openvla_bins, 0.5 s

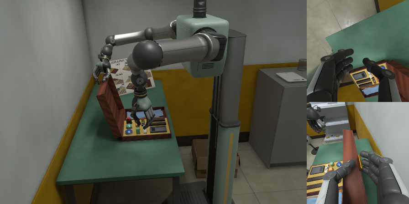R -319 -135 1564, -4 83 -55, -100 0 7, 15, tips 0 -16 145, 23 15 147, 0 16 147, -23 15 147. L -52 104 1257, 5 90 42, -92 -12 38, 24, tips 0 21 145, 23 -19 147, 0 -20 146, -23 -19 147. Base. Camera 858, -4 -90 -42

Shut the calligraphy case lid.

175 113 125 124 110 161 19 128 128 128 128 128 128 128 127 128 128 128 128 128 128 128 128 128 128 47 128 128 128 128 128 128 128 128 128 128 128 128 128 128 128
